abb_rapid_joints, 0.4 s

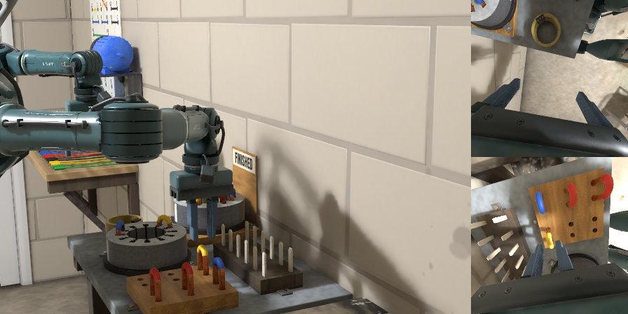R joints 94 52 -100 106 91 -83 -36, 446 -231 960, 0 0 -100, -100 -1 0, 24. L joints 118 68 -108 128 -78 90 -32, 348 269 1047, 2 1 -100, -100 0 -2, 110. Torso joints 416. Base. Camera -1 -1438 1367, 39 90 -20, 92 -40 -2
T_ROB_R: MoveAbsJ [94.3,51.9,-99.7,106.4,91.0,-83.4,-36.1], vmax, fine, tool0;
T_ROB_R: g_MoveTo 24.1;
T_ROB_L: MoveAbsJ [118.3,68.5,-108.0,127.8,-77.9,90.4,-32.1], vmax, fine, tool0;
T_ROB_L: g_MoveTo 110.0;
Set_torso [415.7];
Set_base [0.0,0.0,0.0];

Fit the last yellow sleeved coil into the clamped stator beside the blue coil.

T_ROB_R: MoveAbsJ [92.0,51.5,-100.5,106.2,88.8,-81.2,-35.8], vmax, fine, tool0;
Set_base [0.0,0.1,0.0];
